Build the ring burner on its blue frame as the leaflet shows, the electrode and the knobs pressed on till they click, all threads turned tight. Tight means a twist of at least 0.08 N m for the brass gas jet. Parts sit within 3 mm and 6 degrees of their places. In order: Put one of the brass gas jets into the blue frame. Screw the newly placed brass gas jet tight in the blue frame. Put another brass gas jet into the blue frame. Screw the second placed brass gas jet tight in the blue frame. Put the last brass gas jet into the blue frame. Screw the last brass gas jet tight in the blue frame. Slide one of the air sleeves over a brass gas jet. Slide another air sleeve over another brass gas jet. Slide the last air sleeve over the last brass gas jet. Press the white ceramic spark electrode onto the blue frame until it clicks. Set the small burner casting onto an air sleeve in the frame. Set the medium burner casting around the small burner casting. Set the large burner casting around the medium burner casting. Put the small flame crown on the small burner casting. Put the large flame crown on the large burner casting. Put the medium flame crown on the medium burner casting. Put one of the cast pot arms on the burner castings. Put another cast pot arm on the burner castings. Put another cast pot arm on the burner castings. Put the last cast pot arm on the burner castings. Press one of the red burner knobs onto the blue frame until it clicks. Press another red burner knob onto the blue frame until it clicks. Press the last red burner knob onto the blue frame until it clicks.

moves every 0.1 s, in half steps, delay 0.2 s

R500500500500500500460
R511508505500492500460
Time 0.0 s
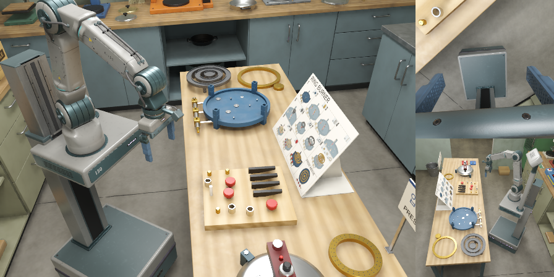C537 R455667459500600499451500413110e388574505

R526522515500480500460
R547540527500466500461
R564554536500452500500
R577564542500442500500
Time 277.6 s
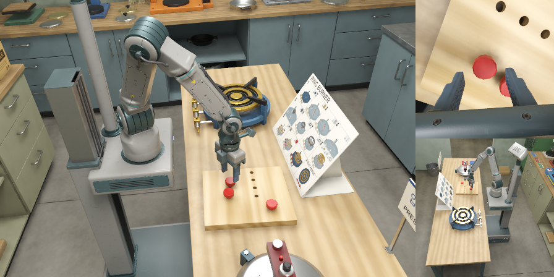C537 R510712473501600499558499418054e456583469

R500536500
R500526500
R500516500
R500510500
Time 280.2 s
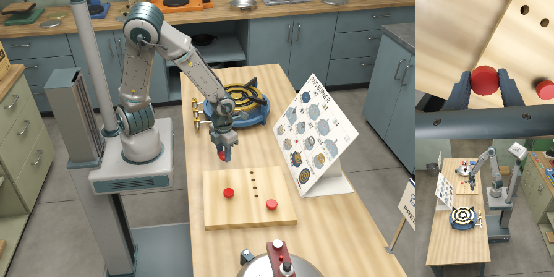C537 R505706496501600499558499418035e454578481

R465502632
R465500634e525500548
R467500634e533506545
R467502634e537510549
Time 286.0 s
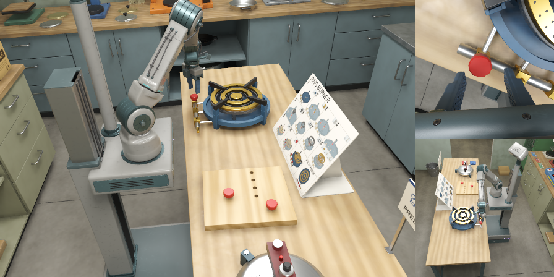C537 R476702617501600501558500418054e477593544

R568476382
R566482379e479470410
R562486377
R559492371
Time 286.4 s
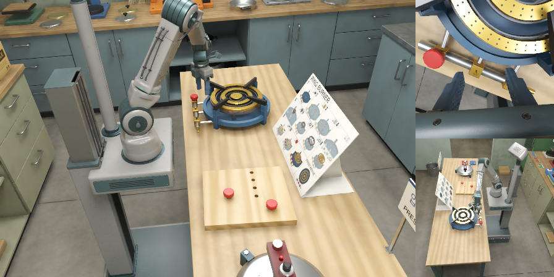C537 R488695595501600501558500418054e473584526

R553498370
R547506369
R545510367
R539512365498500500500e475492448
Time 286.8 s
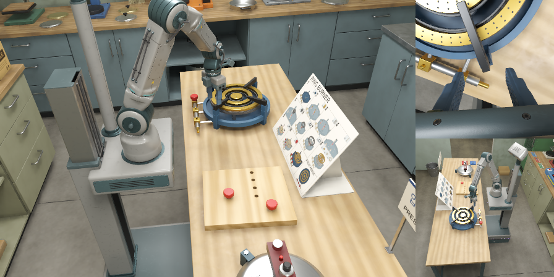C537 R500693569501600501558500418054e466578510

R532514364
R526516363
R522518363
R516520362
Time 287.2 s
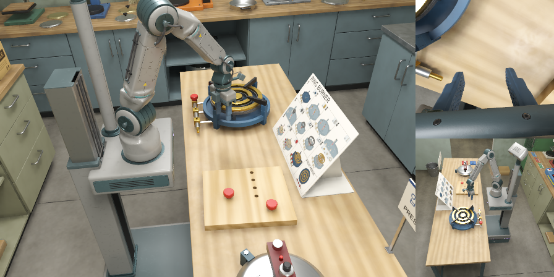C537 R508696540501600500558500418054e460576499

R512522362
R506524363e492508444
R502526363e494512438
R496526362e492514439
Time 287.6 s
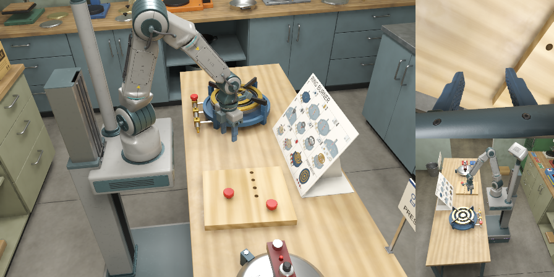C537 R511699515501600500558500418054e456576490

R490528362e490516439
R487528369e490520439
R488526379e490522439
R492520400
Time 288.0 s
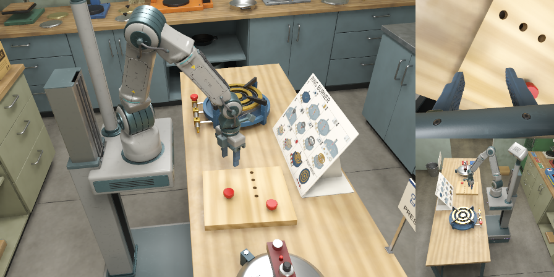C537 R511705486501600500558500418054e454579476

R493516426
R496508460
hold
hold
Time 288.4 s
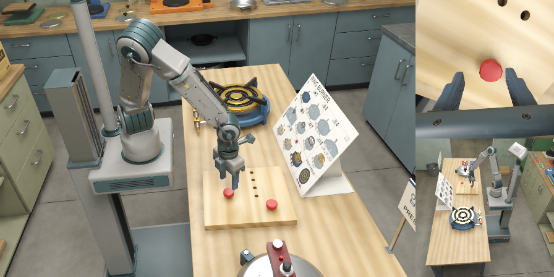C537 R508710461501600500558500418054e452583465

hold
R500512500
R500526500
R502538502
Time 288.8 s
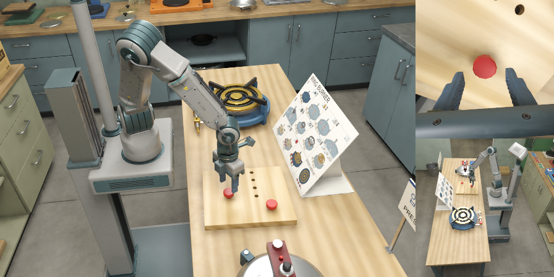C537 R508710459501600499558499418054e452584464

R502540502
R500536500
R498528500
R500516500
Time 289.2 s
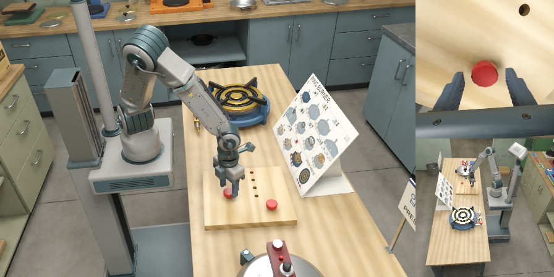C537 R508717459501600499558499418054e457587462

R500508502
hold
hold
hold
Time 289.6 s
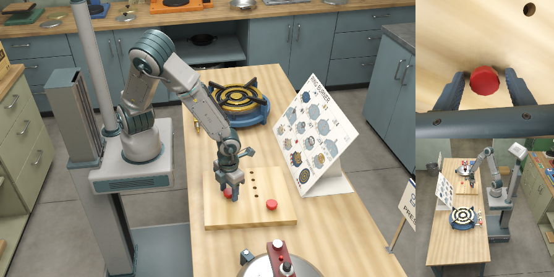C537 R508721459501600499558499418054e460589460

R500500500500500500460
R500500500500500500460
R500500500500500500460
R500500500500500500490
R500500500500500500490
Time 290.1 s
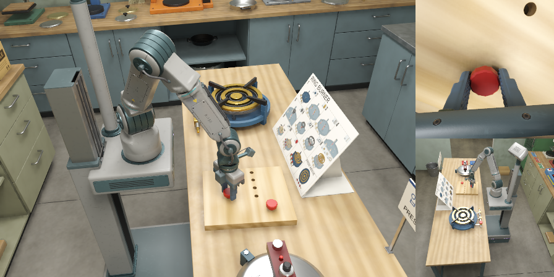C537 R508721459501600499558499418036e460589460

R500500500500500500490
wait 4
R500474500
R500448502
R502428518
R504428540
R510442575
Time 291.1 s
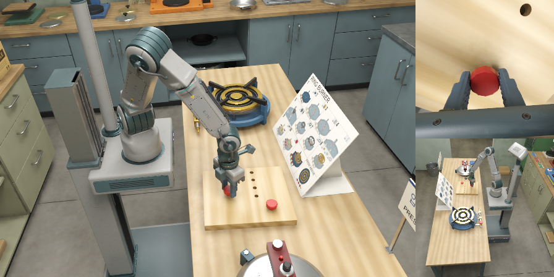C537 R508718459501600499558499418036e457586462

R513462607e498476557
R517472625e508482556
R513476631e510484557
R508476634e510486557
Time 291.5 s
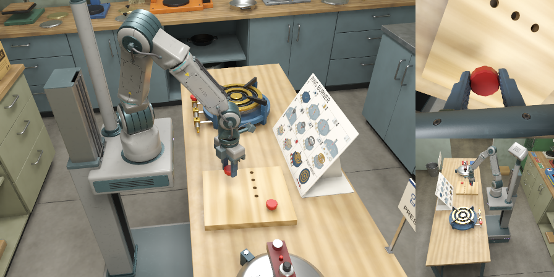C537 R510704474501600499558499418036e452579474

R502476635e507488554
R495476633
R489476634
R483476634
